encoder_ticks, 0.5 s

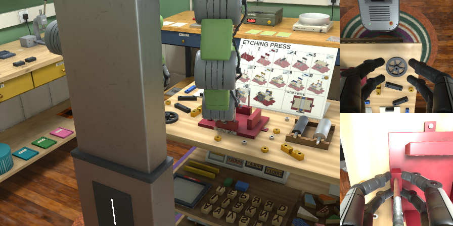R joints -19 -15 38 82 137 129 153, 426 -62 51, 2 7 -100, 100 1 2, 13, tips 19 -14 145, 18 15 145, -18 11 146, -18 -12 145. L joints -2 -53 76 95 107 163 17, 332 188 176, 0 0 -100, 4 100 0, 44, tips 18 30 146, 18 -30 146, -18 -30 146, -18 29 146. Torso joints 810. Base. Camera -787 -594 715, 76 49 -43, 52 -85 -4
1829,1879,2482,2980,3606,3517,3792,13,19,-14,145,18,15,145,-18,11,146,-18,-12,145,2022,1447,2908,3130,3262,3902,2240,44,18,30,146,18,-30,146,-18,-30,146,-18,29,146,810,0,0,2048

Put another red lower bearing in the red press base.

1830,1879,2479,2981,3610,3512,3794,15,18,-16,146,18,16,146,-18,13,146,-18,-13,145,2022,1448,2909,3128,3262,3903,2240,44,18,30,146,18,-30,146,-18,-30,146,-18,30,146,810,0,0,2048
